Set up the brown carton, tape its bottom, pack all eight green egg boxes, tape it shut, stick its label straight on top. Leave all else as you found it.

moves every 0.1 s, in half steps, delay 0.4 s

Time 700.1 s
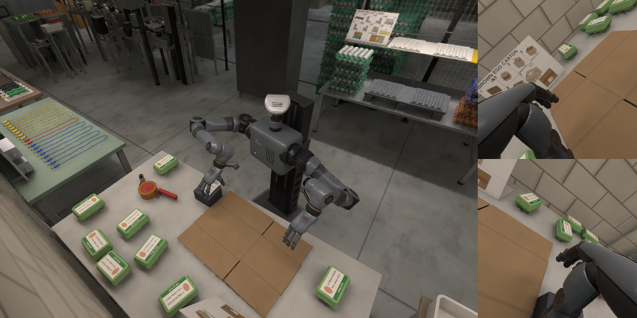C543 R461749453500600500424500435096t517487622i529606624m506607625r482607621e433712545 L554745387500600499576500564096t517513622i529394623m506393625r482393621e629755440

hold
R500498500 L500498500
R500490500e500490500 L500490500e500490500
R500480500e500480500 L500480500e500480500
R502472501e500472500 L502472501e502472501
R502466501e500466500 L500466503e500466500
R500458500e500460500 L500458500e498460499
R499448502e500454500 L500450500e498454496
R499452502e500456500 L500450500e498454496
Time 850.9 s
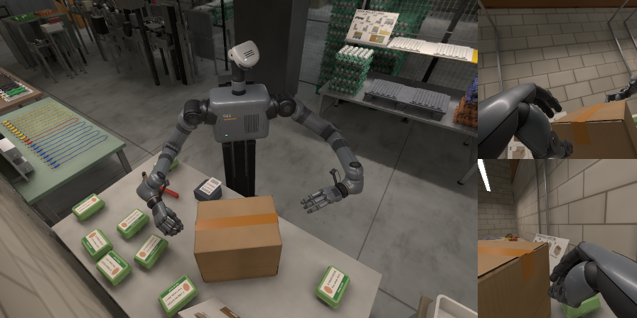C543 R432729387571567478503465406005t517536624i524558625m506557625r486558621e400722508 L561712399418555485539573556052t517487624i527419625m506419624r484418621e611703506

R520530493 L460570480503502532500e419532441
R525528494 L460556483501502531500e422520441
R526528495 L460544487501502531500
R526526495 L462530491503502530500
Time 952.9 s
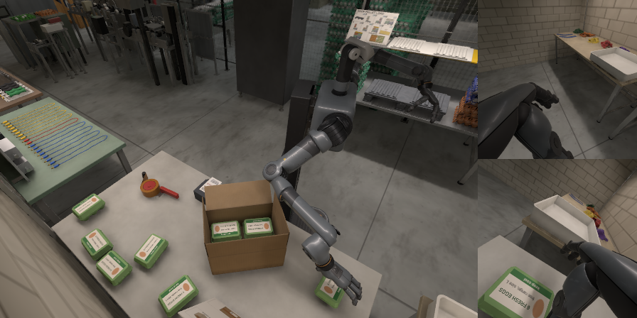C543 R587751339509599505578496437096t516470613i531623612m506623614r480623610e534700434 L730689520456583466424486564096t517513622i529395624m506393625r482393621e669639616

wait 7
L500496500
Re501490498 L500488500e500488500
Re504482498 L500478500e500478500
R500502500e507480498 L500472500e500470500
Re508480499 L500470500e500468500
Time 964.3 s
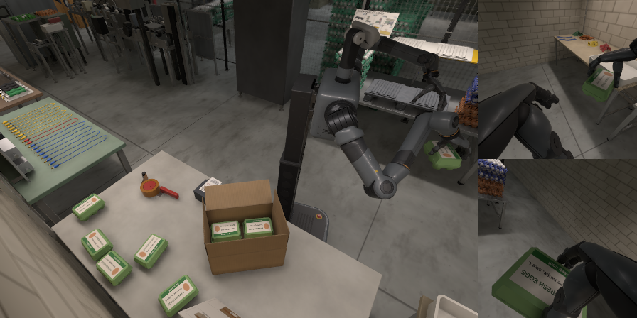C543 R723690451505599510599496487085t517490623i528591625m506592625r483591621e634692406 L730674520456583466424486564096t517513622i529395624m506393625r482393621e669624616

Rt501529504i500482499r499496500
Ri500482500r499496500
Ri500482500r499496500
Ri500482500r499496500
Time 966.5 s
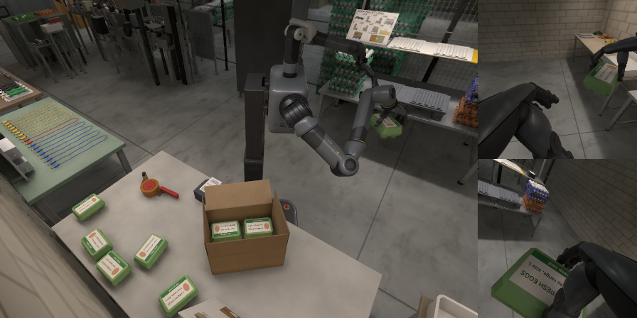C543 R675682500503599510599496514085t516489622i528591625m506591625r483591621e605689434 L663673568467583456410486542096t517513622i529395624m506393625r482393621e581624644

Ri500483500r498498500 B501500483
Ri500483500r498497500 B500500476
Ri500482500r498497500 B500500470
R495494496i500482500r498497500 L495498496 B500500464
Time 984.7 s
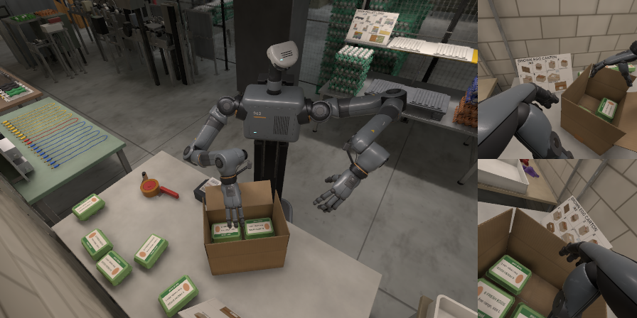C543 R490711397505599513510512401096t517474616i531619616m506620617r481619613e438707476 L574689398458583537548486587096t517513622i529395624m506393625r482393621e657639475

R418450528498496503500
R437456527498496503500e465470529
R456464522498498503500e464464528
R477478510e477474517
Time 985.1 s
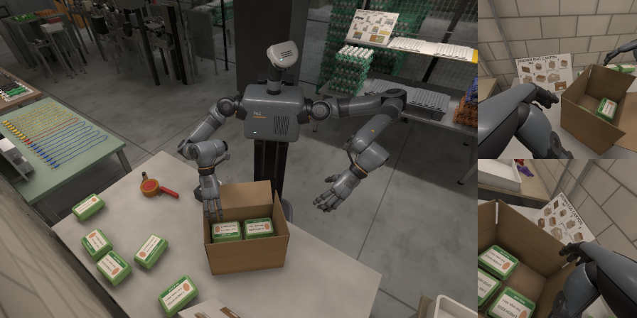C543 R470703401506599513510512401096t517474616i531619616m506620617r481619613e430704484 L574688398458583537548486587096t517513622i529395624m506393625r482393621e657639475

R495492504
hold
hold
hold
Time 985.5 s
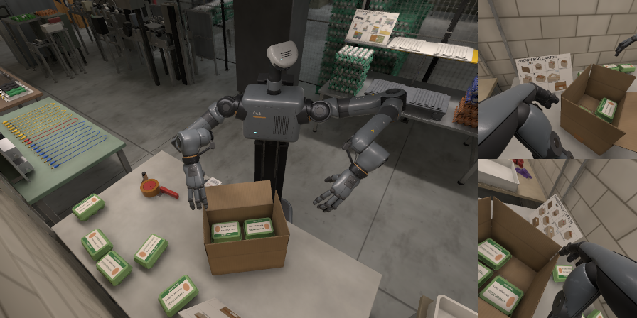C543 R457694406504599510512510401096t517474616i531619616m506620617r481619613e421697491 L574688398459583537548486587096t517513622i529395624m506393625r482393621e657639475

hold
hold
hold
hold
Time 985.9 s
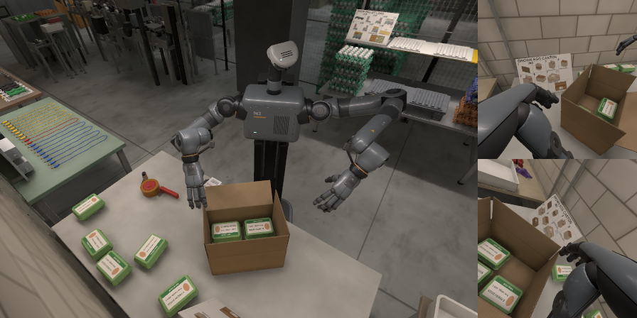C543 R457694406504599510512510401096t517474616i531619616m506620617r481619613e421697491 L574689398459583537548486587096t517513622i529395624m506393625r482393621e657639475

hold
B506500504
B519500514
R499502494 B534501526
L501506486 B545502536
R503506482 B552502540
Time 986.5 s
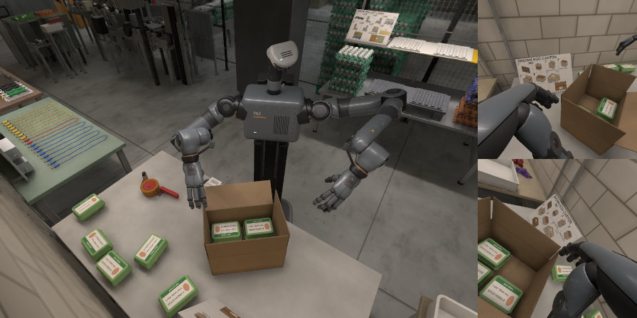C543 R457694406504599511512510401096t517474616i531619616m506620617r481619613e421697491 L574688398459583537548486587096t517513622i529395624m506393625r482393621e657639475

B552502538
L503500502 B546501533
R500496510 B534501525
B518500513
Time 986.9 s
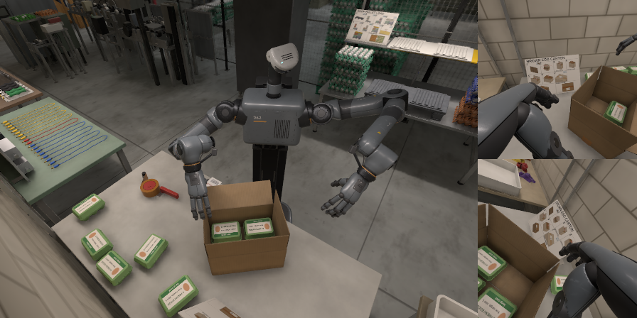C543 R464693389503599510519509402096t517474616i531619616m506620617r481619613e422697470 L580688389456584533542486590096t517513622i529395624m506393625r482393621e658639471

R496496512 L496494512
hold
hold
hold
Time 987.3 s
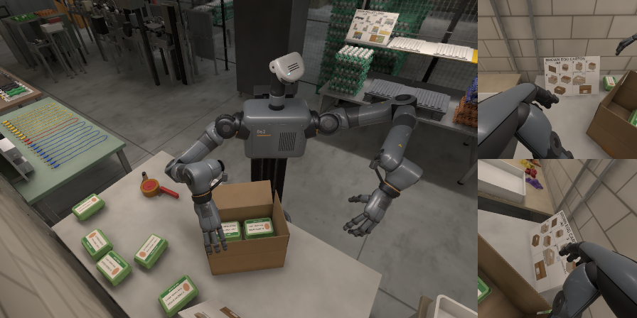C543 R477694359502599512529511405096t517474616i531619616m506620617r481619613e426697436 L593689371453583529532485594096t517513622i529395624m506393625r482393621e661639464

hold
hold
L500500500
hold
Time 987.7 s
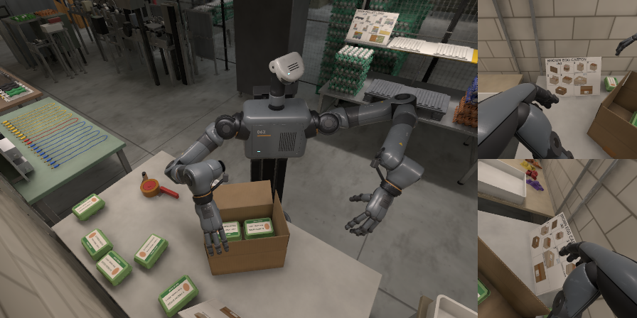C543 R476693361502599511529510405096t517474616i531619616m506620617r481619613e426697437 L592688373453583529532486594096t517513622i529395624m506393625r482393621e660639463

hold
hold
hold
hold
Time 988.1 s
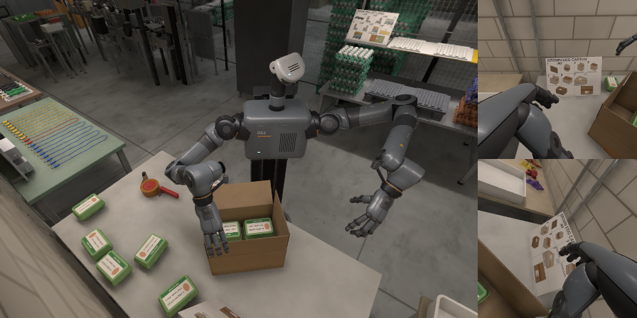C543 R476694360502599511529510405096t517474616i531619616m506620617r481619613e426697437 L593689372453583529532486594096t517513622i529395624m506393625r482393621e660639463

hold
hold
hold
R478510503500504500500t500498499i500501499m500501499r500502499
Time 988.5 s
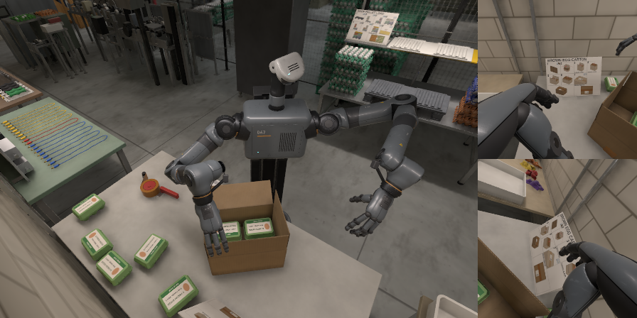C543 R476694360502599511529510405096t517474616i531619616m506620617r481619613e426697437 L593688372453583529532486594096t517513622i529395624m506393625r482393621e660639463

R451524505499510502500t500496497i500503497m500503497r500504497
R427540510496518502500
R414550515496524502500t500497498
R408556518496526502500m500501499
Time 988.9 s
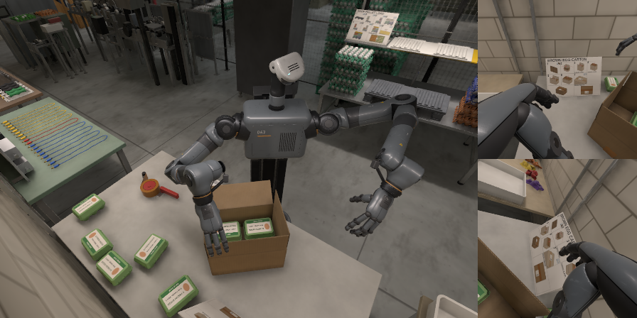C543 R476694360502599511529510405096t517474616i531619616m506620617r481619613e426697437 L593688372453583529532486594096t517513622i529395624m506393625r482393621e660639463

R407556517498526503500i500501500
R405554516498524503500t500499499
R405550516498524503500
R404546515498522503500
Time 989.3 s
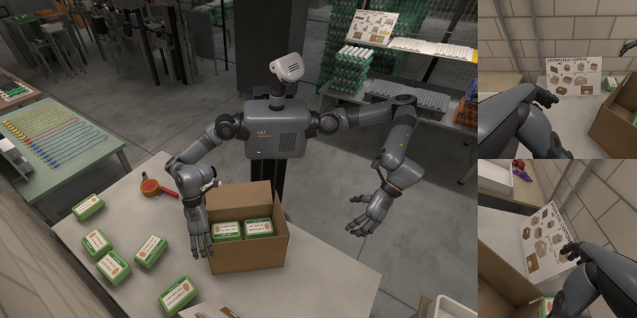C543 R462702361502600509517508402096t517472615i531622613m506623614r480623610e423700449 L593688372453583529532486594096t517513622i529395624m506393625r482393621e660639463

R399544514498520503500
R400540512496518502500
R399538511496516502500
R399534511498516503500
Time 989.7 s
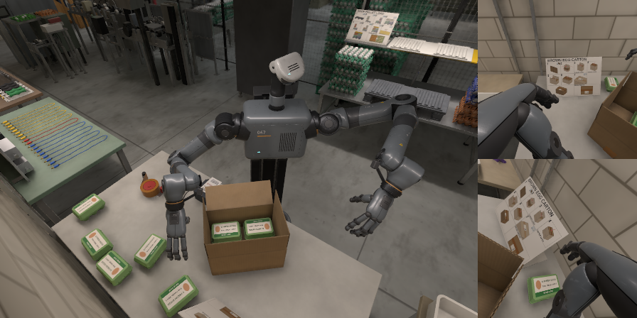C543 R442713365503600506498506400096t516470613i531623613m506623614r480623610e422705464 L593688372453583529532486594096t517513622i529395624m506393625r482393621e660639463

R397534510498516503500
R396534509498516503500
R397532510498516503500
R396530509498514503500
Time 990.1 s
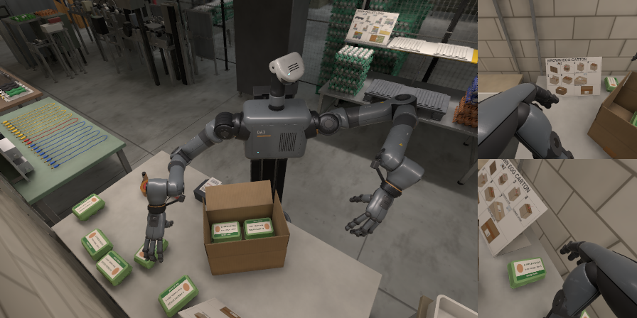C543 R420722367502600503484504401096t516470613i531623613m506623614r480623610e423707473 L593688372453583529532486594096t517513622i529395624m506393625r482393621e660639463

R397532507499514502500
R398530505498514503500
R398530505498514503500
R398534505496516502500
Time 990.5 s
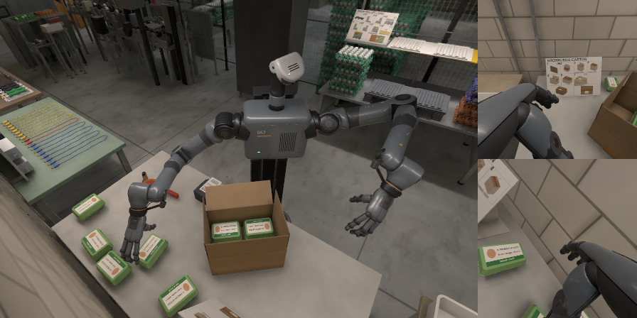C543 R397730369501600502473502404096t516470613i531623613m506623614r480623610e423706475 L593688372453583529532486594096t517513622i529395624m506393625r482393621e660639463

R398536505496518502500
R401540505498518503500
R406542504496520505500
R430544502496520505500
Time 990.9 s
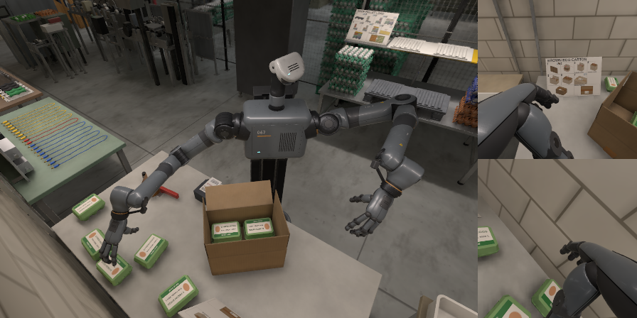C543 R374737370500600501463501407096t516470613i531623613m506623614r480623610e421705471 L593688372453583529532486594096t517513622i529395624m506393625r482393621e660639463

R459540501498518503500
R483524500
R497506498499504502500
hold
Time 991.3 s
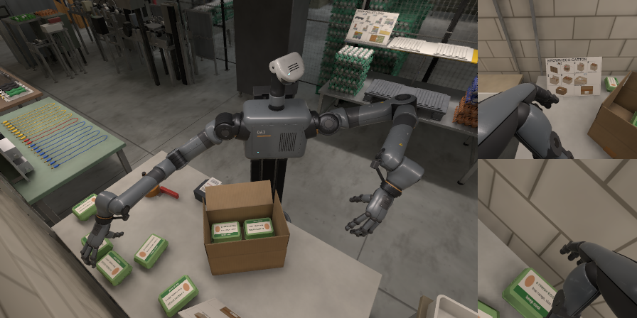C543 R352745371499600498450498413096t516470613i531623613m506623614r480623610e420702462 L593688372453583529532486594096t517513622i529395624m506393625r482393621e660639463

R501498498499500502500
hold
hold
hold
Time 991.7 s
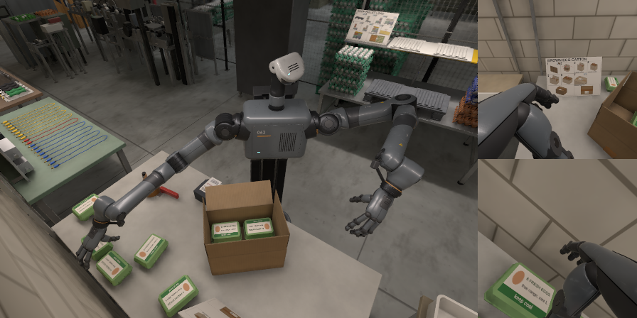C543 R347751371498600497443497418096t516470613i531623613m506623614r480623610e421702458 L593688372453583529532486594096t517513622i529395624m506393625r482393621e660639463

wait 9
R506522492
R512544484
R516552479
R514552481
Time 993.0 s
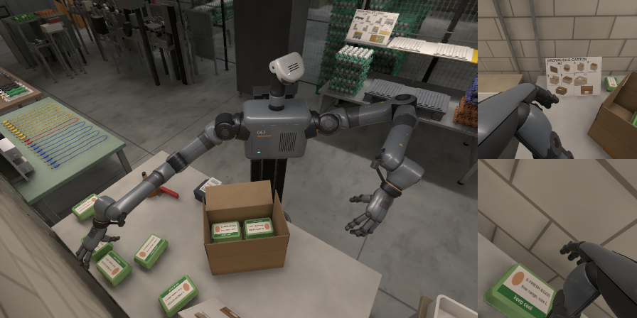C543 R347751371497600497443496418096t516470613i531623613m506623614r480623610e421702459 L593688372453583529532486594096t517513622i529395624m506393625r482393621e660639463

R508556489
R502560497
R500564500
R500560500
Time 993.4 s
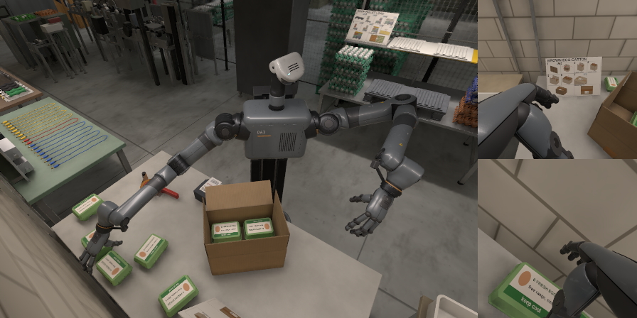C543 R349760368498600497443496418096t516470613i531623613m506623614r480623610e424705454 L593688372453583529532486594096t517513622i529395624m506393625r482393621e660639463

R500536500
hold
hold
R500498503t500502502i499496503m500498502r500498502
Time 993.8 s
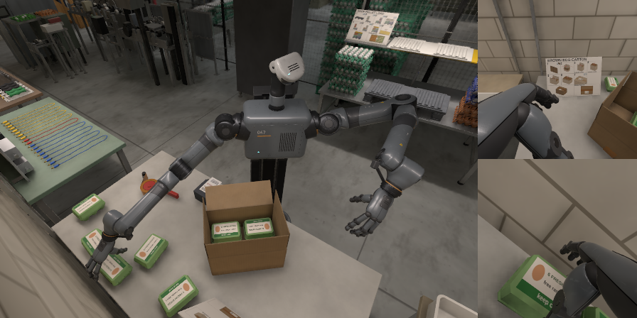C543 R350771367498600497443496418096t516470613i531623613m506623614r480623610e426705449 L593688372453583529532486594096t517513622i529395624m506393625r482393621e660639463

Rt500509505i499490507m500492506r501492506
Rt500513506i498486509m500489508r501488508
Ri498486508m500488508r501488508
Ri498485506m500488506r501488505
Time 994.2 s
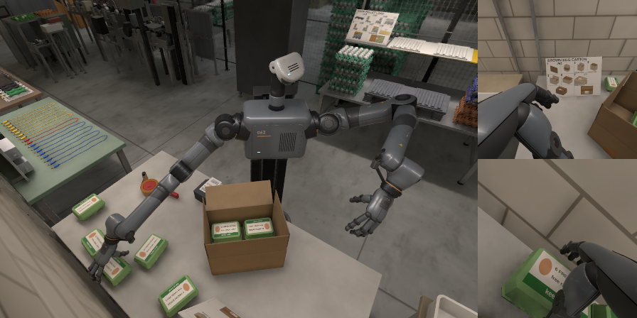C543 R350776367497600497443496418096t516470613i531623613m506623614r480623610e427705446 L593689372453583529532486594096t517513622i529395624m506393625r482393621e660639463

Rt500502501i499487503m500487503r501488503
Ri499490501m500488501r501488501
Rt500503502i499491500m500488500r501489500
Rt500507503i500502500m500488500r501488500
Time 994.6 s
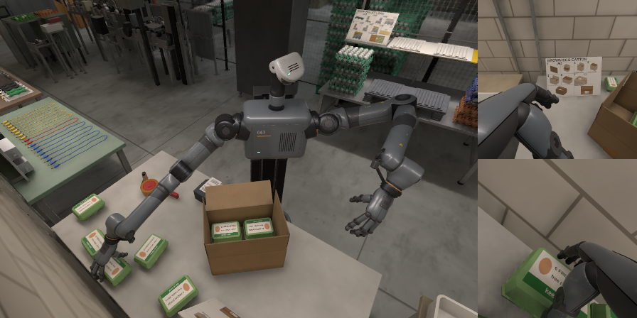C543 R350776367497600497443496418096t517481618i529610622m506613622r481612618e427705447 L593688372453583529532486594096t517513622i529395624m506393625r482393621e660639463

Rt500511504m500495500r501494500
Rt500511502m500501500r500495500
Rt500503501i500496501m500498500r500499500
Rt500513503i499488501m500493500r500497500
